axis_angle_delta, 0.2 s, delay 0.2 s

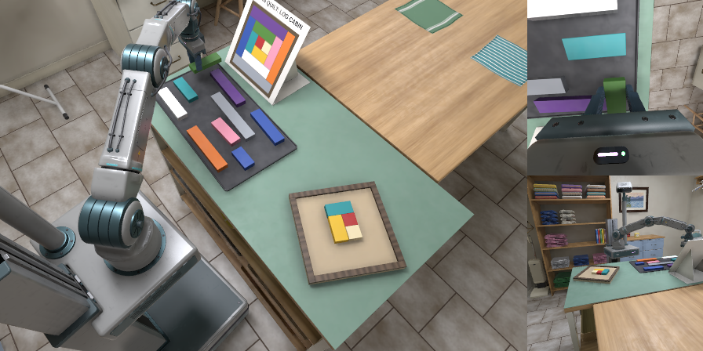R 632 417 81, 1 2 -100, 17 98 2, 39. Base. Camera 64 -461 973, 38 35 -86, 69 -73 1

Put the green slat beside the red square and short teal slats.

position: -0.1 -1.4 0.2; rotation: -0.15 -0.05 -0.99 0.5; gripper: 3.5
base: 0.0 0.0 0.0
